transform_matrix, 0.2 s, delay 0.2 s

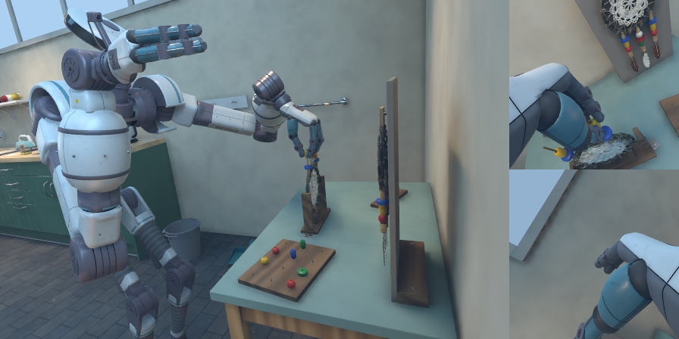R 739 -226 596, 73 68 3, 68 -72 -9, 119, tips 21 -14 152, 30 130 154, 6 130 155. L 697 252 274, 0 0 -100, -99 -17 0, 4, tips 22 -45 153, 33 -70 155, 9 -70 155. Base. Camera 1161 -660 501, -58 77 -25, 81 57 -13
right matrix: 0.038 0.683 0.729 0.739 -0.084 -0.725 0.684 -0.226 0.996 -0.087 0.030 0.596; gripper: 0.119; thumb: 0.021 -0.014 0.152; index: 0.030 0.130 0.154; middle: 0.006 0.130 0.155
left matrix: 0.166 -0.986 0.004 0.697 -0.986 -0.166 -0.001 0.252 0.001 -0.004 -1.000 0.274; gripper: 0.004; thumb: 0.022 -0.045 0.153; index: 0.033 -0.070 0.155; middle: 0.009 -0.070 0.155
base: 0.000 0.000 0.000

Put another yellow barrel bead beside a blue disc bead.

left matrix: 0.166 -0.986 0.004 0.698 -0.986 -0.166 0.000 0.252 0.001 -0.004 -1.000 0.268; gripper: 0.000; thumb: 0.022 -0.054 0.151; index: 0.032 -0.067 0.153; middle: 0.009 -0.065 0.152
